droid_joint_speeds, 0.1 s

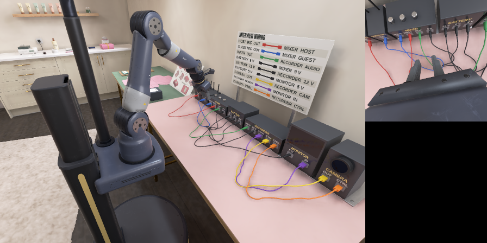R joints -21 25 96 -8 31 16, 539 167 999, 47 10 -88, 18 -98 -2, 30. Torso joints 495. Base. Camera -41 -687 1429, 38 77 -51, 89 -45 -1

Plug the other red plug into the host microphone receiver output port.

[0.63, -0.42, 0.42, 0.71, -0.15, -1.31, 0.73, 0.000, 0.000, 0.000, 0.00]
